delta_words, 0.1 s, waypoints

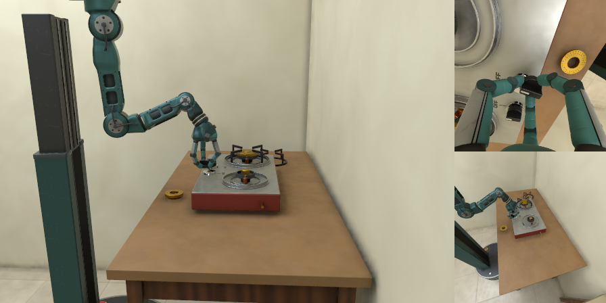R -89 405 1426, 0 100 -1, -94 0 33, 28, tips 0 -20 151, 19 11 151, -22 13 152. Base. Camera 527, 0 24 97, 100 1 0

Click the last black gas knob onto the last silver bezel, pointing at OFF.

R right 16 down 4 away 20 ccw 10 close 15t499525486i465487477m539479470 B500500500
